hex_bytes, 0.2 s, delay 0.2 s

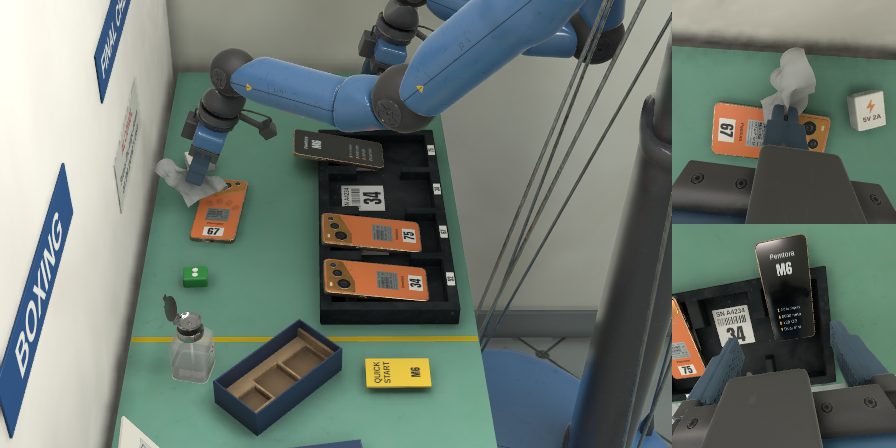R 72 1006 1555, -29 96 -1, -3 0 100, 94. L -222 1095 1437, -33 94 4, 11 0 99, 2. Base. Camera 1965, 1 64 77, 100 -2 0

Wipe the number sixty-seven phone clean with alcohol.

8008008008008008000007C88038A2800800800FFF800800800
